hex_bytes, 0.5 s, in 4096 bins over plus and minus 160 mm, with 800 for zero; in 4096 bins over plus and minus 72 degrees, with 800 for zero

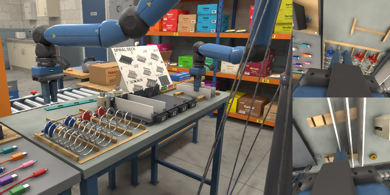R 287 321 1331, 0 100 0, 63 0 78, 3. L -346 248 856, 0 100 0, 63 0 78, 17. Base. Camera 1219, 0 27 96, 100 -1 0

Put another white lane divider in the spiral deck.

7E37C45BD800800800FFF800800800800800800D1E800800800
